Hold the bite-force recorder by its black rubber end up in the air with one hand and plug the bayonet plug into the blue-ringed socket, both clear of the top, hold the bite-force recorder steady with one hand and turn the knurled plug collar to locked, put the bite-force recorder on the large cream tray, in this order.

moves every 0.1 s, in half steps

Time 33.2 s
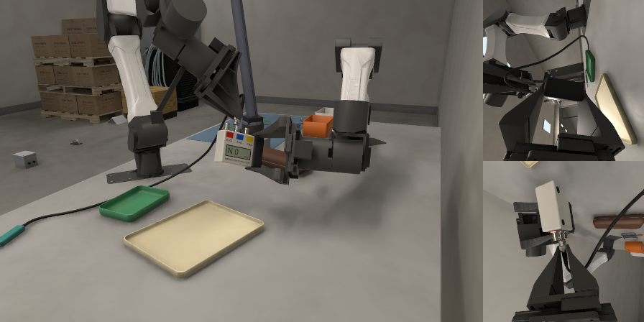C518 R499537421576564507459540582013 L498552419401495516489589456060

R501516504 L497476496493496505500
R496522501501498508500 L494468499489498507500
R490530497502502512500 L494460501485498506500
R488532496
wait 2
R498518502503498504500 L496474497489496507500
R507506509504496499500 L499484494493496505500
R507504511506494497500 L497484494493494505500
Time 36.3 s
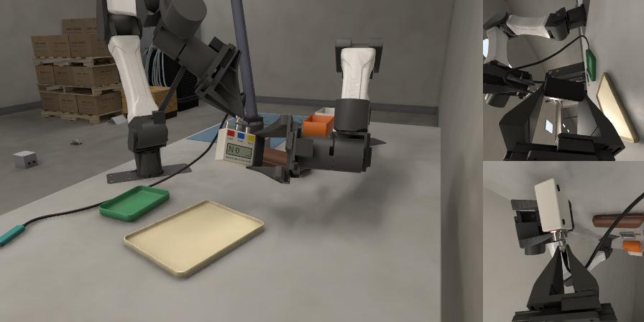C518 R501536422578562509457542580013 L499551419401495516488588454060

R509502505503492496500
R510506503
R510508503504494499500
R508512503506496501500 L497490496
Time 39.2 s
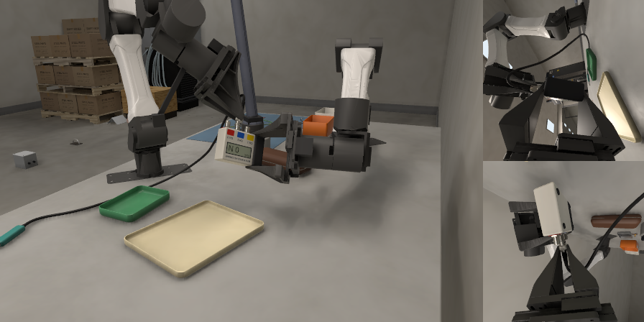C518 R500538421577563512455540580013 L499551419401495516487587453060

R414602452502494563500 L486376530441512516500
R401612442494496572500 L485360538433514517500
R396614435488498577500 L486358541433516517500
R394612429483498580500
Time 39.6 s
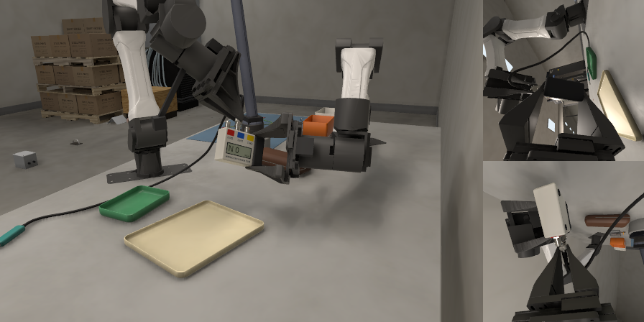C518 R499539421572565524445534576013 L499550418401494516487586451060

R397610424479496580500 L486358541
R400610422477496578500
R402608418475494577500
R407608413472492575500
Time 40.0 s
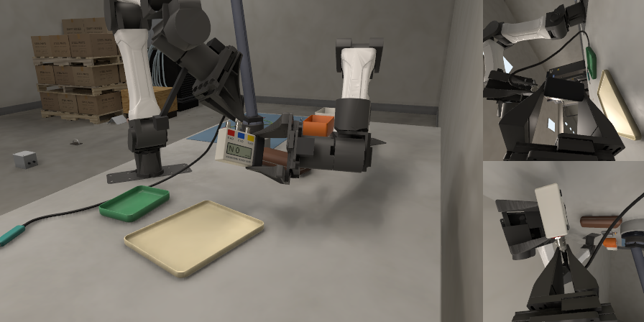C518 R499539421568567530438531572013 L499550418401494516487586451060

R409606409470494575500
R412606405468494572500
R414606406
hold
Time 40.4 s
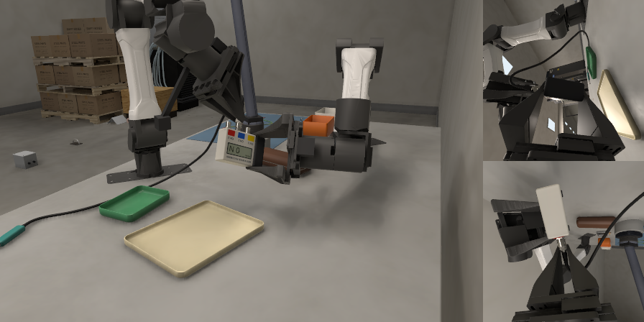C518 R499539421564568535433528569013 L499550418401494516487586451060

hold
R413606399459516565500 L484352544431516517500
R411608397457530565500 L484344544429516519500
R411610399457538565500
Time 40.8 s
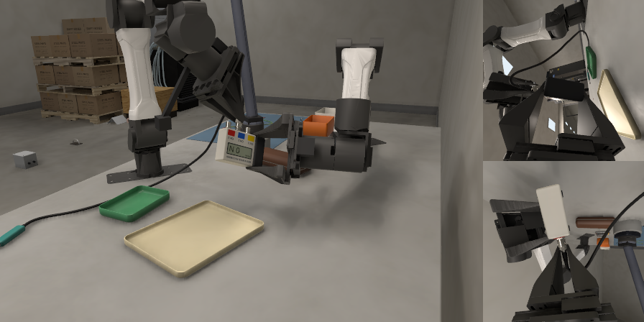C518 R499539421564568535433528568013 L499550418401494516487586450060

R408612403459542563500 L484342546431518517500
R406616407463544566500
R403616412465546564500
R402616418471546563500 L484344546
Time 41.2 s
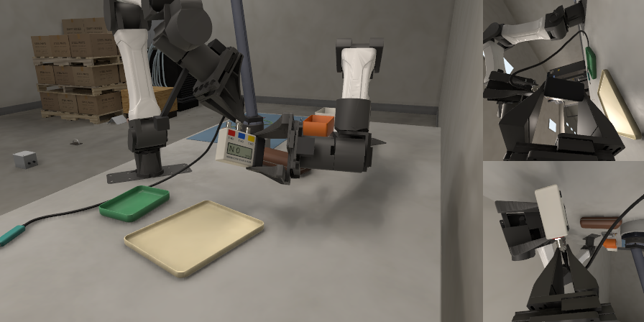C518 R500540421568567529438531572013 L499551418401494516487585450060

R402618422476548559500
R397618426482546560500 L484344546435516517500
R394620429
R392620431487540565500
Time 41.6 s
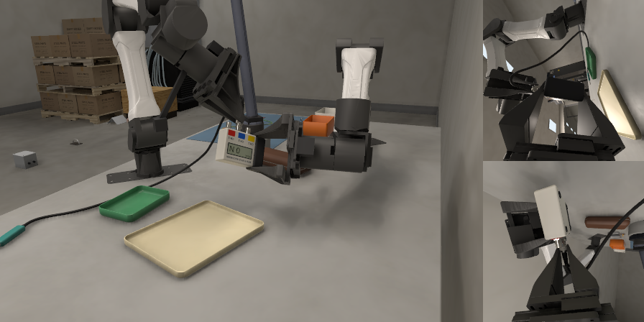C518 R500540421573565522446536576013 L499551418402495516487585450060

hold
hold
R390620433486524575500 L484344546433518517500
R388620432483514578500 L484344544431518517500
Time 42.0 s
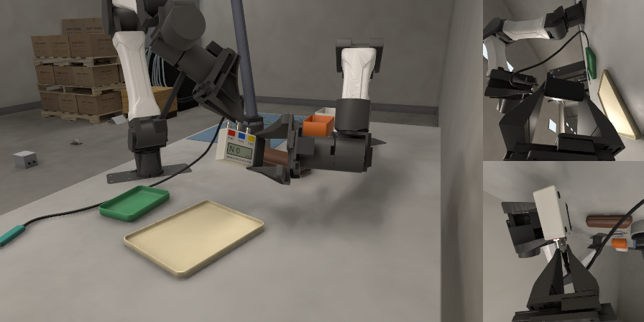C518 R500540421574564521447536577013 L499551418402495516487585450060

R392618431486506575500 L486344547
R397616428489502569500 L486346547
R401612426489500565500
R403612424487498563500 L483346550
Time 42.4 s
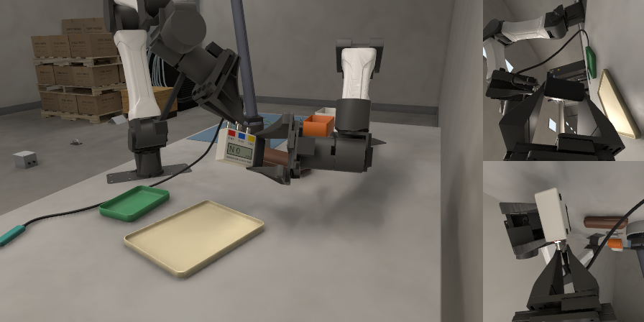C518 R500540420572565525443535575013 L499550418401494516487585450060

R405612423483498564500 L483348550433520515500
R406612417479500566500 L483348552
R407614413475500569500 L483348552
R405614411470502573500
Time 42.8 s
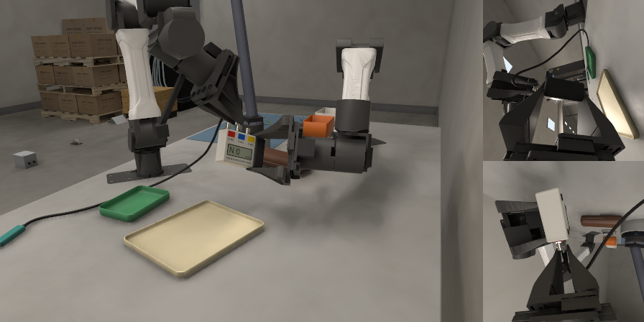C518 R499540420571563532438532572013 L499551418401494515487586451060

R405614411468504574500
hold
hold
R432588420471522551500 L486372541442516514500
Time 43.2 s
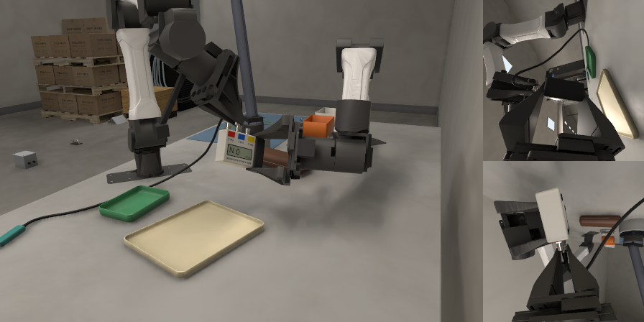C518 R499541420569564534437531571013 L499551418401494515487586451060

R459562432474538529500 L488396527454512512500
R479536443479552507500 L491418519466508510500
R495518451483562488500 L494438513477506507500
R498510453487572478500 L495450509483504506500
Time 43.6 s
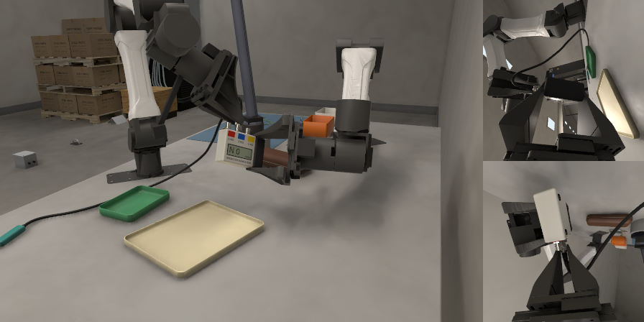C518 R500540419578559521450538578013 L499551417401494515488587452060

R498504455488580472500 L495456509487504504500
R494502457488588468500 L495458507
R488504458490592466500
R482506457493598465500 L497458508
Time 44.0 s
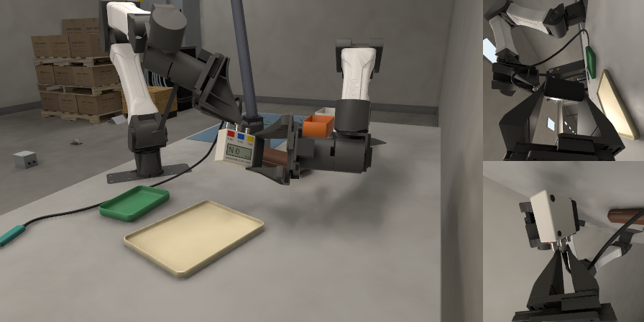C518 R500539419589545492483550585013 L499551418401494515488587452060

R478510457495600463500
R474512456497600461500
R468514455497602459500
R465510457496602455500
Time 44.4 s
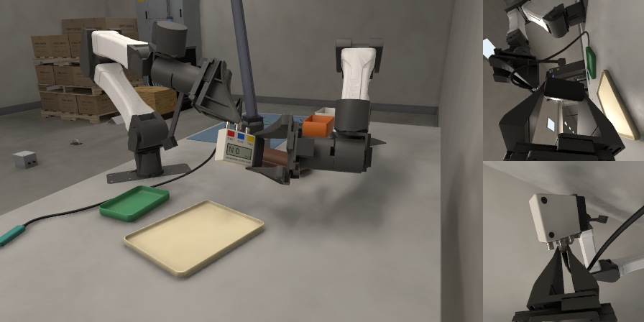C518 R500539419587527460521554582013 L499551418401495515488587452060

R461504458494600453500
R461502462493600451500
R460500466493598451500
R457498474491594450500
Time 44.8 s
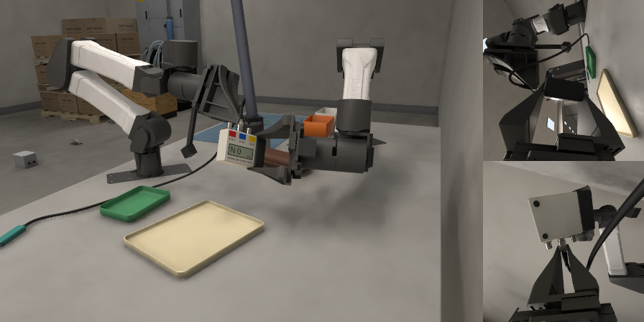C518 R500539418575510435553550569013 L499551417401495514488587452060

R457498478490590454500
R458504484491580458500
R461508489495570465500
R474504495498552471500 L488468511489504505500
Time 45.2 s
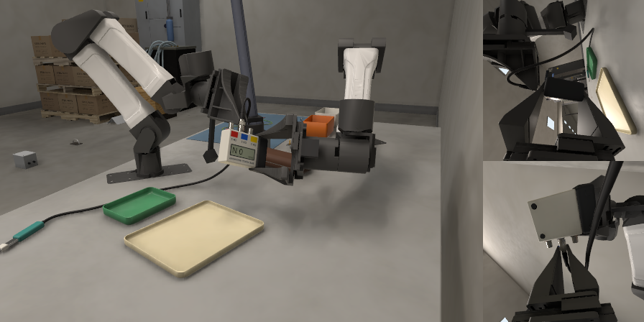C518 R500538418552494415580539546013 L500551417401495514489587452060

R488494498499536476500 L489478509496502503500
R500486502499520480500 L491492507500502502500
R507478505499510480500 L494504503506500501500
R510478503500504484500 L494506501
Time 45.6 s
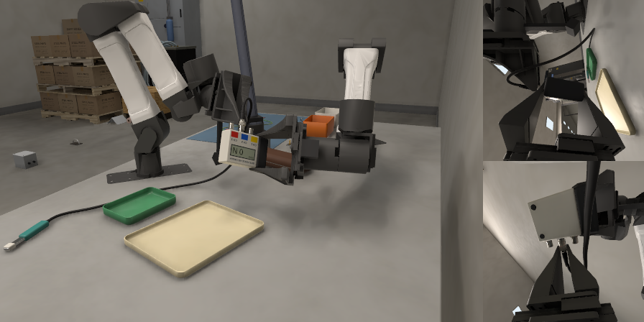C518 R500538418541489409588533535013 L500552417401495514489588454060

L494506501504498501500
R510474503
R510472503
R510472503 L492502501
R504482501502502486500 L494492503498500502500
R500492498501504492515 L495480505494502503500
R500494498501504494500 L495478505492502503500
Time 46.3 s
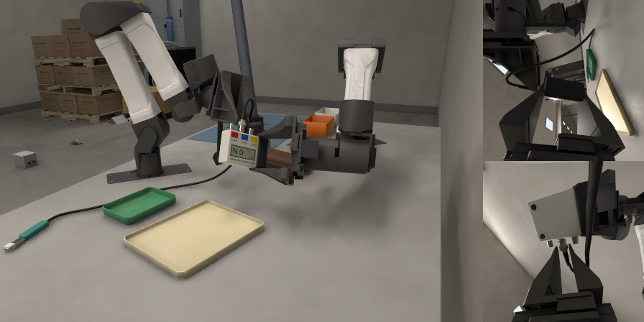C518 R500539418541490409587534535027 L500552417401495515489588454060

hold
hold
hold
R496490503501504496500
R490490511500504498500
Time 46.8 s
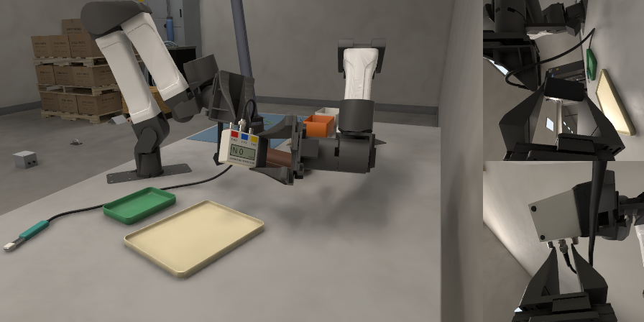C518 R500539418540490409587534535028 L500551417401495515488588453060

R484488526500504502500
R484488540499504506500
R499494554495496520500
R520506563493486537500
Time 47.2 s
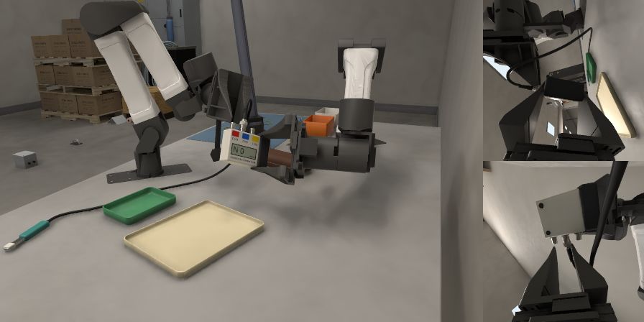C518 R499538423539492408586537534028 L501552419402496519487587452060

R539514572488476557500
R550518577484470575500
R552522580476462590500
R542532578470456605500
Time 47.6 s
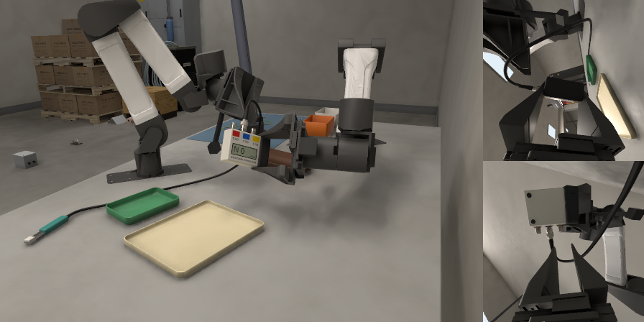C518 R505540434552499415568561541028 L501552420402497520487586451060

R524548564466452617500
R506554545465450622500
R488544529467450625500
R471528518469452627500
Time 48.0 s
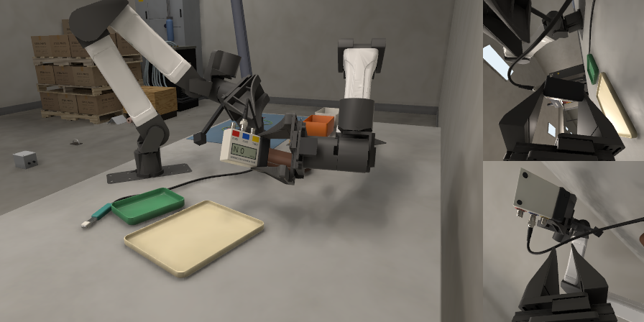C518 R506544440564516425522590538028 L501552419402496519487586451060

R462506509471454625500
R457486502472456619500 L489476490
R462478499478464602500
R468478498483472580500
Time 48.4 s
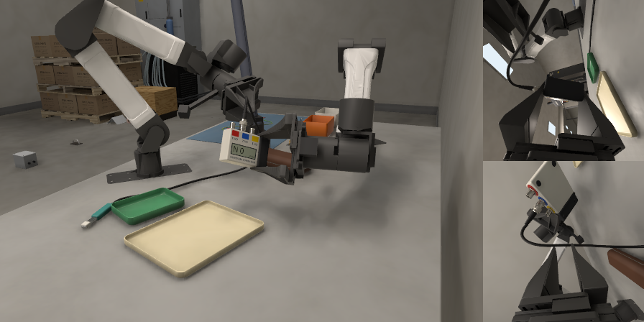C518 R503541440564535432479594528028 L501552419402496518487586451060

R476486497
hold
R484500498497492524500
hold
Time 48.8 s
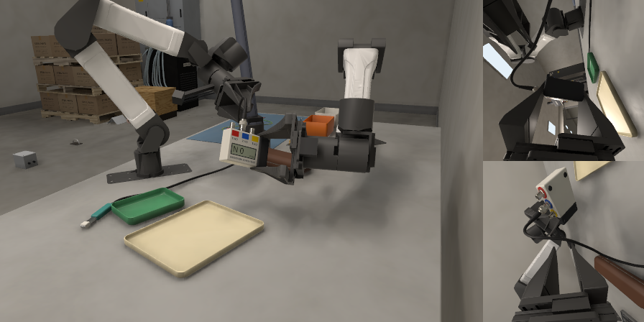C518 R501540440560544434458588521028 L501552419402496518487586451060

hold
R496494499
hold
hold
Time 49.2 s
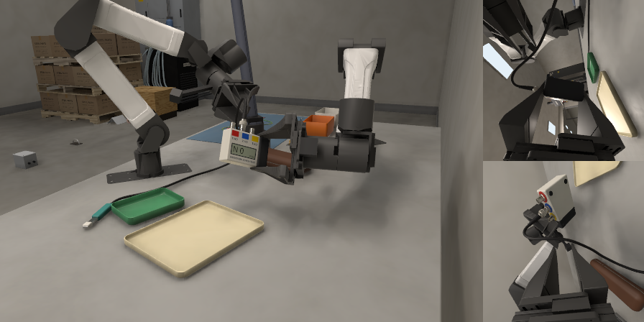C518 R500540440559545433456588520028 L501552419402496518487586451060

hold
L475494491494490501500
L457512486488484498500
L429534488477478489500
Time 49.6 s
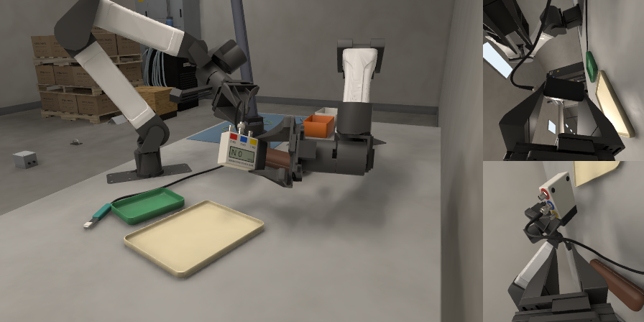C518 R500540440559545434456587520028 L499554418401496516489586450060

L404544493467472477500
L394522490451470461500
L398488480435470443500
L423450459423472431500
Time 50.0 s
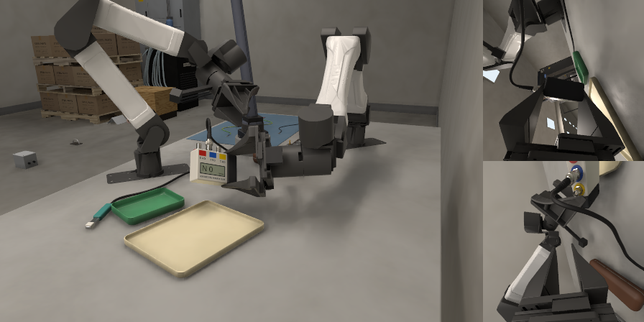C518 R500541440559546434455587520028 L484562419401513506507580440060

L452422435415474424500
L491446418416480418500
L525494417423484413500
L553544420434488408500
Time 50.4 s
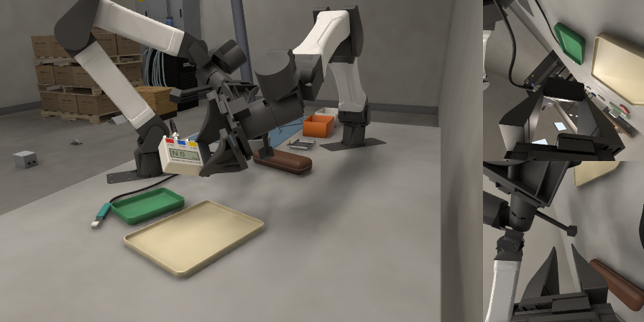C518 R500540440559546434455587520028 L478554408410541485534545418060

L571578425446490406500
L570592429455492413500
L561594438466494425500
L551580454476496440500
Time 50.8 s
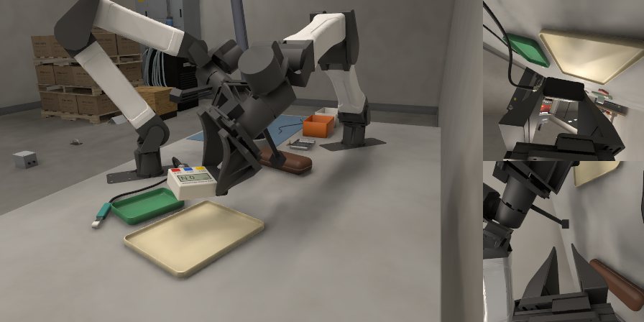C518 R500540440559546434455587520028 L485563398431565470549513414060

L535554466482498457500
L518524474
L503502478486502486500
hold
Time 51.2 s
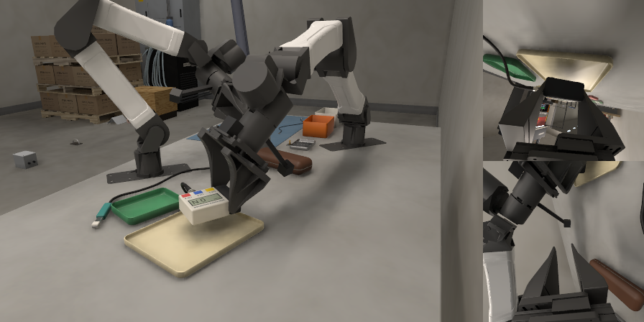C518 R500540440559546434455587520028 L490568395440573467552503415060

hold
hold
hold
L480474483481504504500
L473452476471506506500
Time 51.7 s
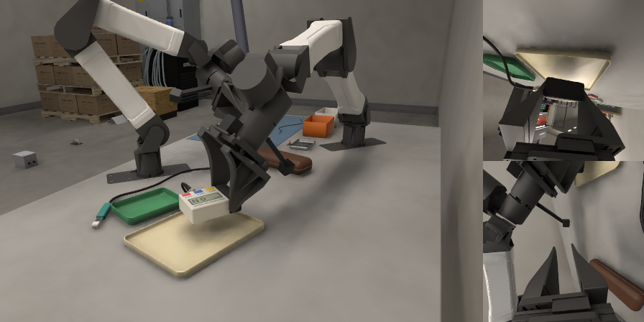C518 R500540440559546434455587520028 L490567395441573465552501414060

L467456473467508508500
L465472473467508508500
L471506478475506505500
L476534481484506502500
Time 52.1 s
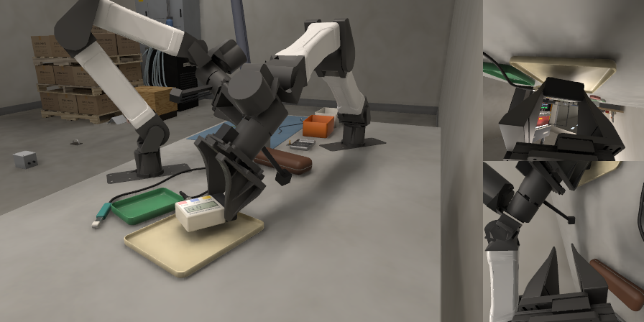C518 R500540440559546434455587520028 L488572394440571463550497413060

L482536483488504500500
L488538486490504499500
L495554495497502496500
L501568504501502492500
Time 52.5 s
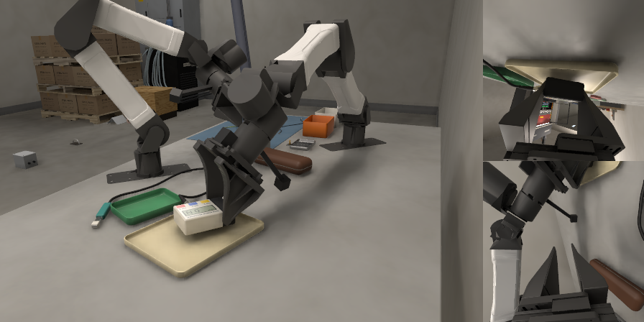C518 R500540440559546434456587520028 L487573394440570462549496413060

L501566504503502490500
hold
hold
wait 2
L500544502499502492515
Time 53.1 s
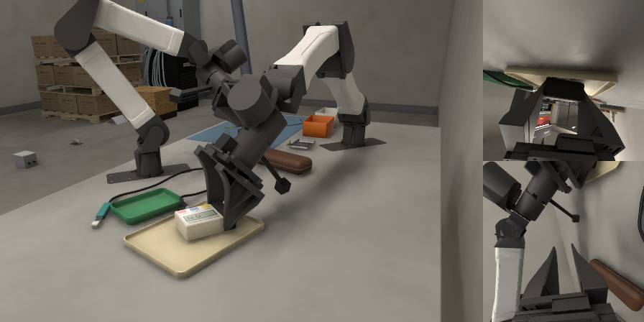C518 R500540440559546434456587520028 L488576394440571463549497413060

hold
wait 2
L503520504501502496500
L509484507502502498500
L515448510502502500500
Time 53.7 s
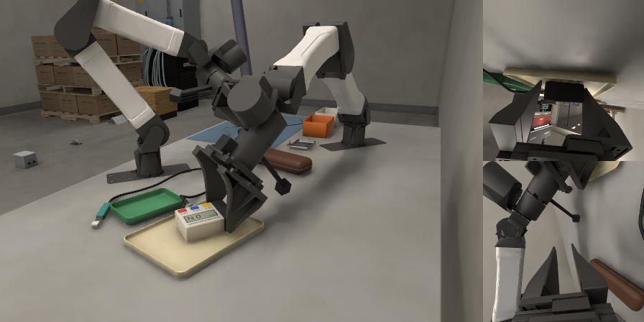C518 R500540440559546434456587520028 L488576394441572463549496413075

L520416515502504500500
L521384521500504502500
L525354524
L524334515493504507500
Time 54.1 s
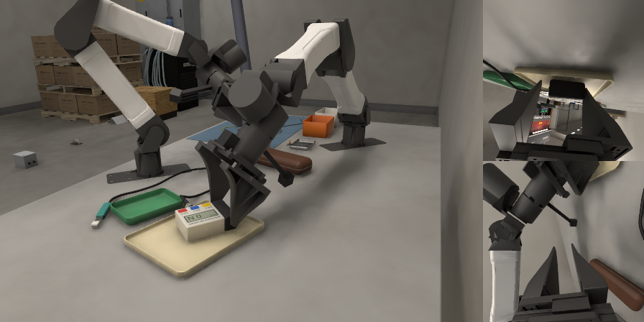C518 R500540440559546434456587520028 L490574396442574466549499413075

L520334505487504510500
L514358500
L512398502
hold
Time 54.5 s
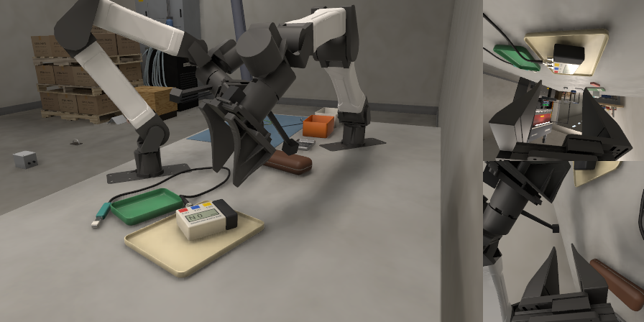C518 R500540440559546434456587520028 L492555396440570462550496413075

hold
hold
L507466505497504504500
hold
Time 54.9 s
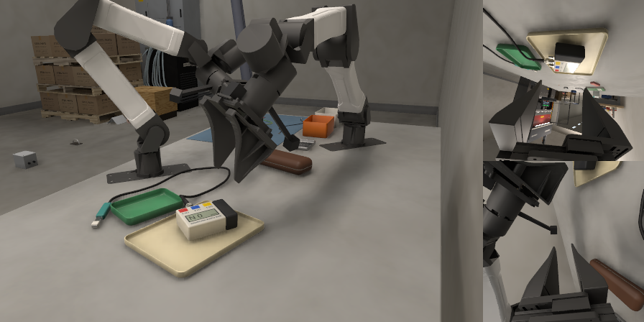C518 R500540440559546434456587520028 L493555397440571463549496413075

hold
hold
hold
hold
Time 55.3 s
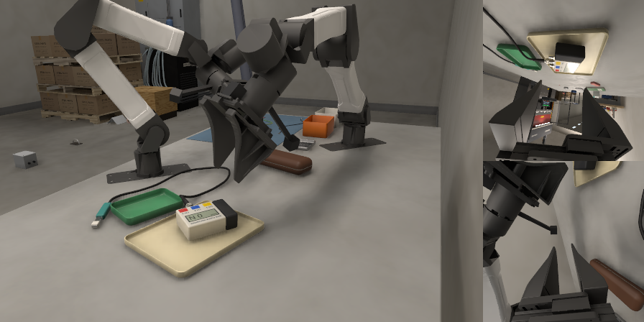C518 R500540440559546434456587520028 L493555397440571463549497413075

hold
hold
